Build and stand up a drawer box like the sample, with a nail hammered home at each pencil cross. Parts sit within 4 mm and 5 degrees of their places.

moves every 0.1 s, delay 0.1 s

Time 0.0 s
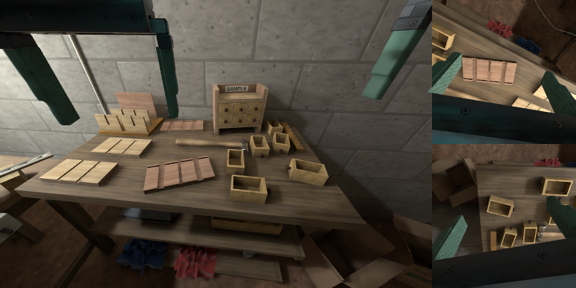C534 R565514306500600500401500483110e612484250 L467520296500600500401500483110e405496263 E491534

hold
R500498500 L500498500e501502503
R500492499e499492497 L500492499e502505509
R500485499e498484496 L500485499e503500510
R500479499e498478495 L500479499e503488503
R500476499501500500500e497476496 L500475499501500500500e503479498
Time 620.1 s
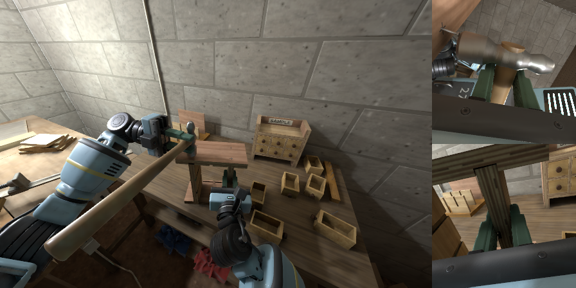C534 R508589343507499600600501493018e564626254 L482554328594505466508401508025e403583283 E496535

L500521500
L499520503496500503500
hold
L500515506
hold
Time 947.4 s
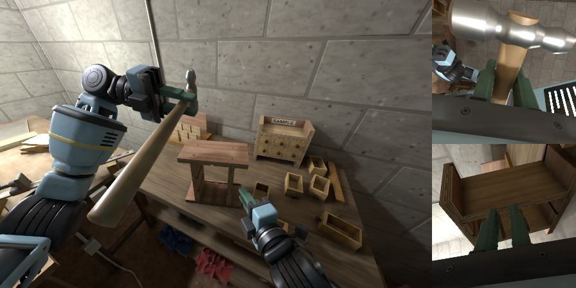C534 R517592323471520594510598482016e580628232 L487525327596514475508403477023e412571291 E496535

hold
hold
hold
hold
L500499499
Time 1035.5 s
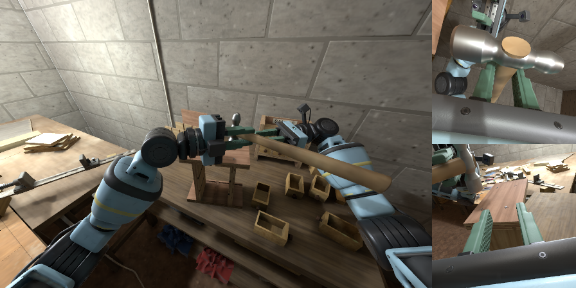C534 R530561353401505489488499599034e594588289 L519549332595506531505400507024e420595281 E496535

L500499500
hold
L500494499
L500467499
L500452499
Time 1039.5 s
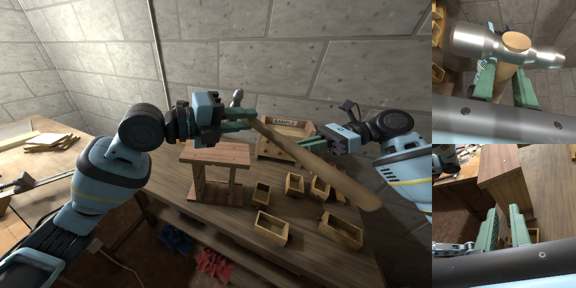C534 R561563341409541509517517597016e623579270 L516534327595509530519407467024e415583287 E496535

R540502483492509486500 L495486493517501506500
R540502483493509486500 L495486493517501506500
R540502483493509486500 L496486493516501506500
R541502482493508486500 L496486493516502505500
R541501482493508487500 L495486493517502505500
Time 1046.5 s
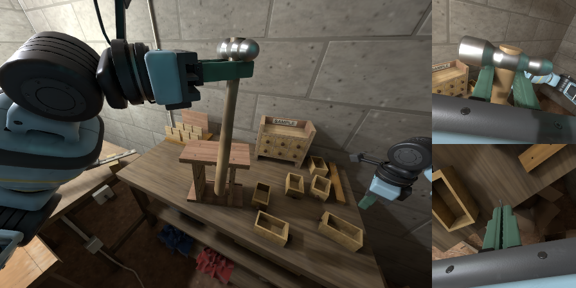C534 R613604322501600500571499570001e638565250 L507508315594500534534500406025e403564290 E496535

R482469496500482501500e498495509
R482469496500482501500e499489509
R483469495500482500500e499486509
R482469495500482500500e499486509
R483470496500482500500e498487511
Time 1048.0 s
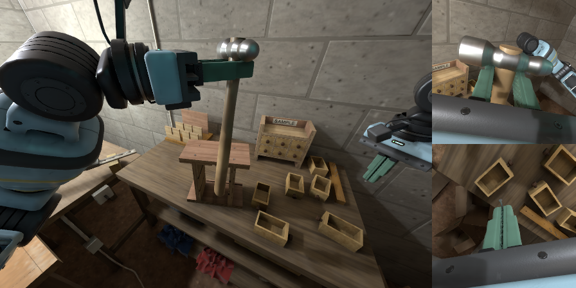C534 R594569317500600501442500582001e635548261 L507508315594500534534500406025e403564290 E496535

R500500500499447500500e500499500
R500500500500447500500
R500500500500447500500
R500500499500448500500
R500499500500448500500e500498500
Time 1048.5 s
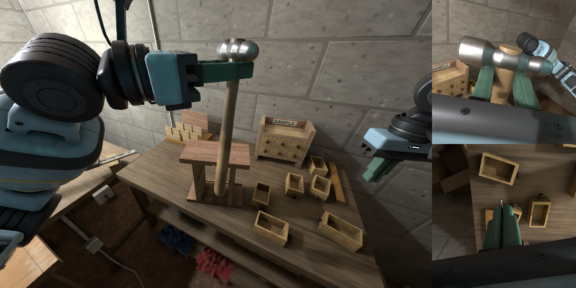C534 R594569317500600501400500497001e635549261 L507508315594500534534500406025e403564289 E496535

R500500500500448500500
R500500500500451500500
R500500500500469500500
R500500500500489500500
hold
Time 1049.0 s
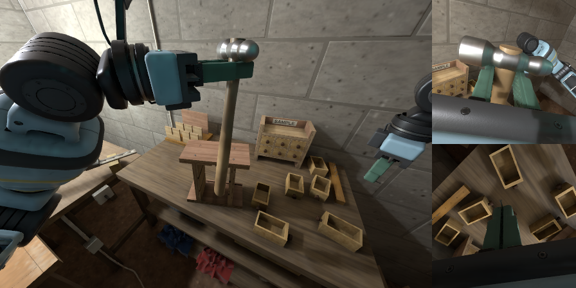C534 R594569317500600501423500436001e635549261 L507508315594500534534500406025e403564289 E496535

hold
hold
B500502498
B501506494
B501510490
B502514485
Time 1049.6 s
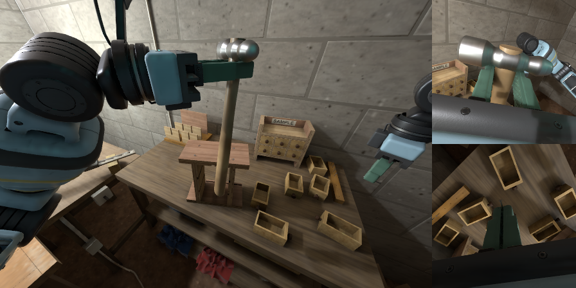C534 R594569317500600500423500436001e635549261 L507508315594500534534500406025e403564289 E496535

B502518481
B502522478
B503526475
B504529471
B504531468
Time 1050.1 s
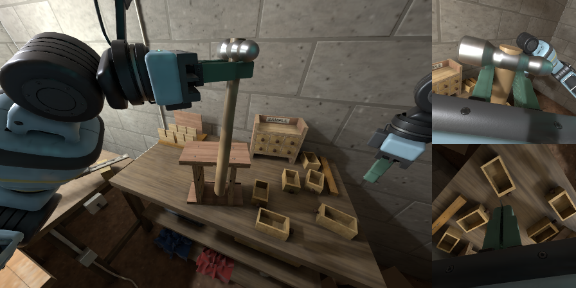C534 R594569317500600501423500436001e635549261 L507508315594500534534500406025e403564290 E496535

B504532466
B505535464
B505536463
B505537462
B505538461
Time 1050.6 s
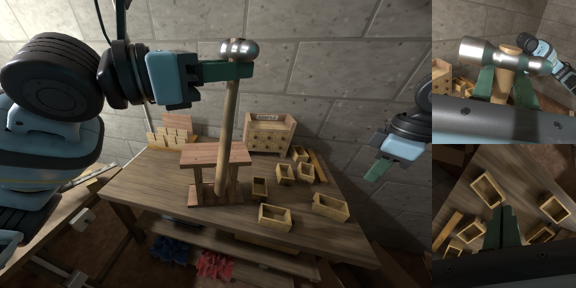C534 R594569317500600501423500436001e636549261 L507508315594500534534500406025e403564290 E496535

B505538461
B505537462
B505537463
B505536464
B505534465
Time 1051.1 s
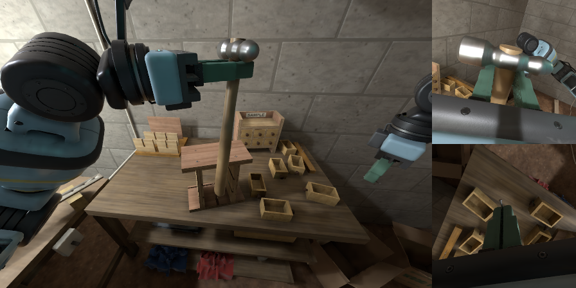C534 R594569317500600501423500436001e635549261 L507508315594500534534500406025e403564290 E496535

B504531467
B503529470
B503526474
B503523477
B503519480
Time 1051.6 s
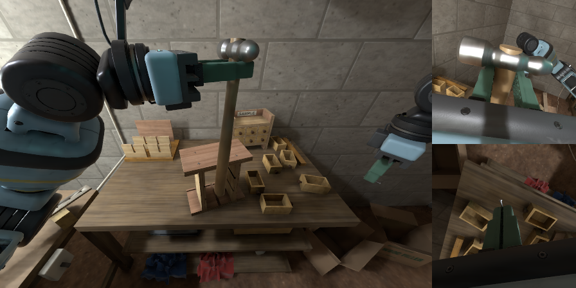C534 R594569317500600501423500436001e636549261 L507508315594499534534500406025e404564290 E496535

B502515484
B501511489
B500507493
hold
hold
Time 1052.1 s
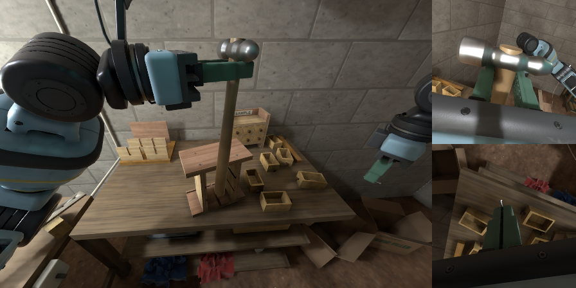C534 R594569317500600501423500436001e636549261 L507508315594499534534500406025e404564290 E496535

hold
hold
hold
R497501502501497498500 L497502501497501500500
R495504505503493496500 L494504504493502500500
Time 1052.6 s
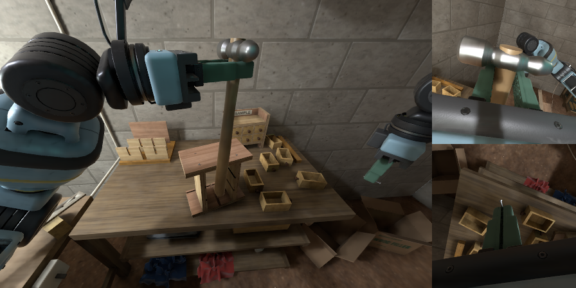C534 R593570317501600501424501435001e635549262 L507509315594500534534499406025e403564289 E496535

R492506508505490495500e498496504 L491505507489503500500
R489507510506487494500 L490506508487504500500
R488507511506485492500 L488507509485505500500
R488508511506485492500 L487508509484505500500
R487508512507484492500 L487508510483505500500
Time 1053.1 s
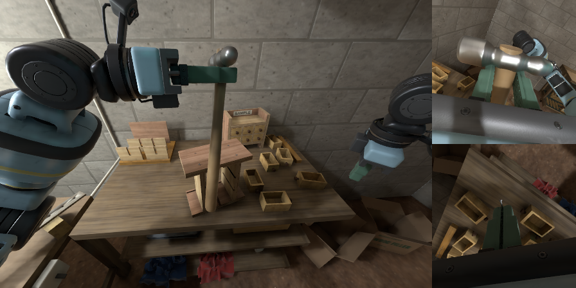C534 R588573322512598513443517420001e633549266 L501513319596508525526474407025e400565288 E496535

R487508512507484492500 L487507509483505500500
R487506512506484492500 L487507509484505500500
R488503512506484492500 L487507509484505500500
R488499512505484491500 L487507509483506500500
R489496511504484491500e492493511 L487507509483505500500
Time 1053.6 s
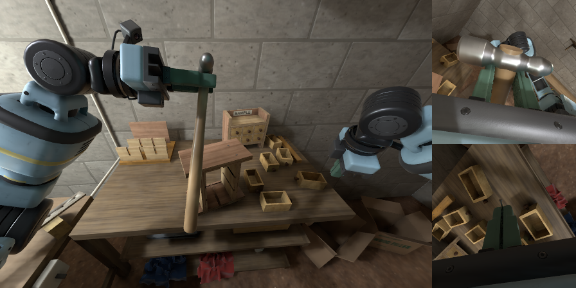C534 R581576329521594529473534410001e629550271 L494517324598514512518446418025e400567287 E496535

R489493511503484491500e494488509 L487507509484505500500
R490491511502484490500e492490511 L486507509484505500500
R489491511502484490500e492494511 L487507509483505500500
R489492512502484491500 L487507510483505500500
R489492511502484491500 L487507509484505500500
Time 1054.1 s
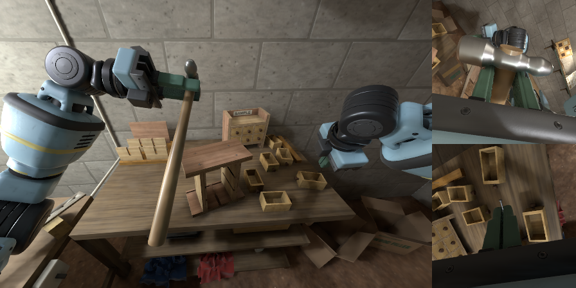C534 R575571335527588540507540408001e625546277 L487521329599515498511422438025e400567287 E496535

R489491511503484490500 L487506509484505500500
R489491511503484490500 L487506509483505500500
R489491511502484491500 L486506509483505500500
R489491511502484491500 L486506509483505500500e501495502
R488491511503485490500 L487506509484505500500
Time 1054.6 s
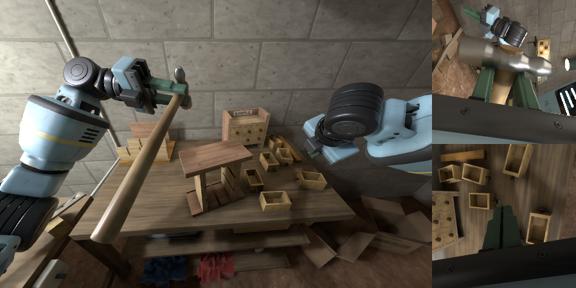C534 R569567341528581552541539418001e621544281 L479525334598512484506407464025e401566288 E496535

R486492510503484490500 L487506509483505500500
R482493509503484490500 L488505509484505500500
R474493507505486489500 L489504508486504500500
R464494504507487488500 L490504507487504501500
R457496501509488488500e473488521 L491504506489503501500
